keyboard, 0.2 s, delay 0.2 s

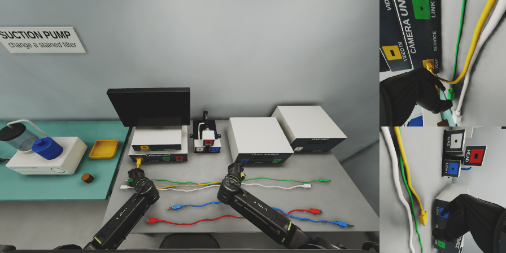R 247 685 283, 75 64 15, -19 0 98, 19, tips 13 17 104, 13 62 106, 5 36 63, -8 34 56, -18 33 50. L -286 717 265, -76 65 0, 0 0 -100, 13, tips 13 -22 105, 12 -58 106, 5 -37 62, -8 -34 55, -18 -33 50. Base. Head 0 50. Camera 1590, 0 76 64, 100 0 0

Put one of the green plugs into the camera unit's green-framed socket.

L> a1 f2 x11 thumb 0 -2 0 index 0 3 0
